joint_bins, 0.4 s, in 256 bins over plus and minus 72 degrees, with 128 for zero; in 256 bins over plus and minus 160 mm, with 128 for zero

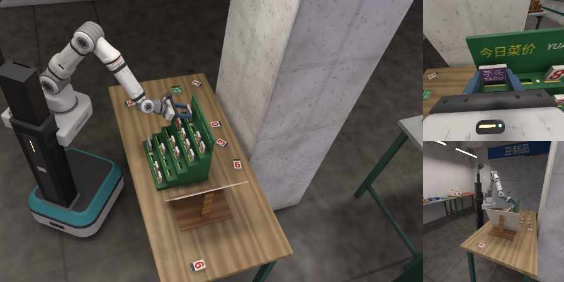R joints 93 31 114 120 43 33, 159 -640 240, 55 -73 -41, -79 -61 0, 57. Torso joints 478. Base. Camera -1071 -1005 1572, 63 11 -77, 30 -95 11

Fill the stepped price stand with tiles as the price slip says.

128 131 128 130 129 124 109 128 128 128 128
